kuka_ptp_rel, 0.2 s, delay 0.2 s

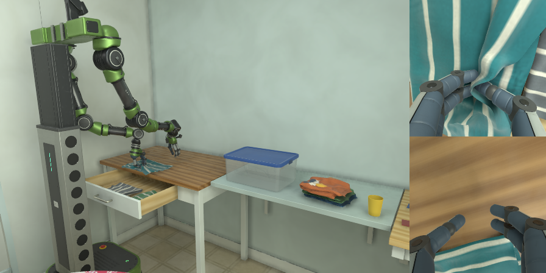R joints -4 21 60 43 -62 88, 642 -119 853, 21 0 -98, -22 -97 -5, 35, tips 0 -27 146, 12 26 147, -12 26 147. L joints -35 5 74 11 -95 34, 424 -7 794, 35 0 -94, -94 0 -35, 0, tips 0 4 141, 12 -8 144, -12 -8 145. Torso joints 759. Base. Camera -866 -1597 1400, 77 61 -20, 62 -79 -2

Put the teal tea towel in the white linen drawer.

R: GRIP(35.4)
L: PTP_REL {A1 -0.34, A2 -0.59, A3 0.70, A4 0.10, A5 -0.05, A6 0.35}
